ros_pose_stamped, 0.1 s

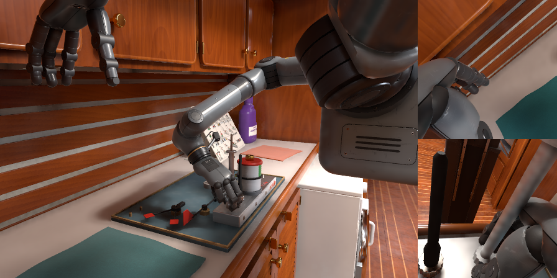R 380 -57 63, -19 -24 -95, -86 50 5, 26, tips 17 26 124, 25 68 125, 6 68 124, -13 40 59. L 431 336 395, 0 0 -100, -100 0 0, 96, tips 17 13 122, 29 -106 123, 6 -107 125, -18 -107 121. Base. Camera 48 630 390, 49 -85 -20, -87 -50 -1
right_pose: {position: {x: 0.3804, y: -0.0574, z: 0.0635}, orientation: {x: 0.495, y: -0.855, z: 0.055, w: 0.144}}
right_gripper: {position: 0.0259}
right_thumb: {thumb_x: 0.0166, thumb_y: 0.0255, thumb_z: 0.1235}
right_index: {index_x: 0.0254, index_y: 0.0681, index_z: 0.1247}
right_middle: {middle_x: 0.0056, middle_y: 0.0678, middle_z: 0.1241}
right_ring: {ring_x: -0.0133, ring_y: 0.0402, ring_z: 0.0587}
left_pose: {position: {x: 0.4306, y: 0.3358, z: 0.3954}, orientation: {x: 0.707, y: -0.707, z: 0.002, w: 0.000}}
left_gripper: {position: 0.0960}
left_thumb: {thumb_x: 0.0169, thumb_y: 0.0126, thumb_z: 0.1220}
left_index: {index_x: 0.0291, index_y: -0.1060, index_z: 0.1235}
left_middle: {middle_x: 0.0056, middle_y: -0.1069, middle_z: 0.1246}
left_ring: {ring_x: -0.0180, ring_y: -0.1070, ring_z: 0.1210}
base: {forward: 0.0000, left: 0.0000, turn_left: 0.000}

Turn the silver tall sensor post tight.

right_pose: {position: {x: 0.3790, y: -0.0572, z: 0.0644}, orientation: {x: 0.702, y: -0.695, z: 0.097, w: 0.124}}
right_gripper: {position: 0.0258}
right_thumb: {thumb_x: 0.0167, thumb_y: 0.0253, thumb_z: 0.1235}
right_index: {index_x: 0.0253, index_y: 0.0679, index_z: 0.1246}
right_middle: {middle_x: 0.0056, middle_y: 0.0680, middle_z: 0.1239}
right_ring: {ring_x: -0.0133, ring_y: 0.0402, ring_z: 0.0597}
left_pose: {position: {x: 0.4284, y: 0.3348, z: 0.3968}, orientation: {x: 0.707, y: -0.707, z: 0.003, w: -0.001}}
base: {forward: -0.0002, left: 0.0000, turn_left: 0.000}
